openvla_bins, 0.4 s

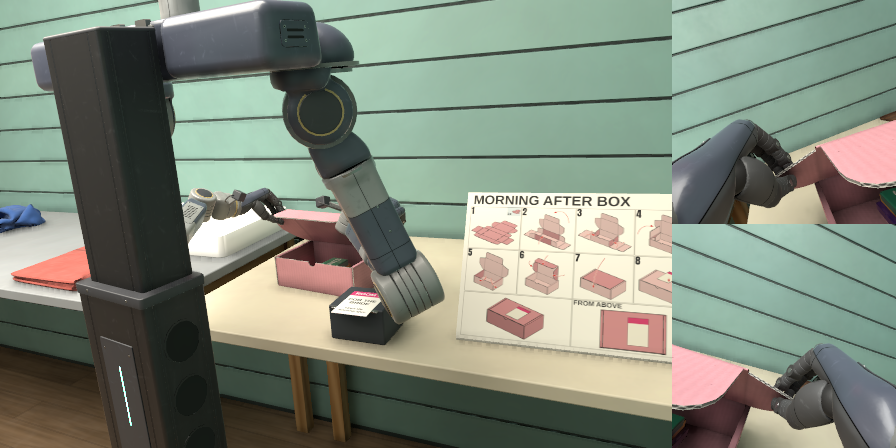R 108 7 1402, 12 53 84, 49 -77 41, 0, tips 16 38 124, 23 51 126, 5 52 125, -13 49 122, -27 49 109. L -148 -17 1580, 67 59 45, -32 78 -54, 0, tips 15 -37 124, 21 -50 124, 4 -50 125, -13 -50 122, -28 -49 110. Base. Camera 532, -8 -96 -25

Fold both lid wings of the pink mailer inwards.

129 119 132 120 157 175 0 128 128 128 128 128 128 128 128 128 128 128 128 128 128 128 132 118 130 86 95 116 0 128 128 128 128 128 128 128 128 128 128 128 128 128 128 128 128 128 128
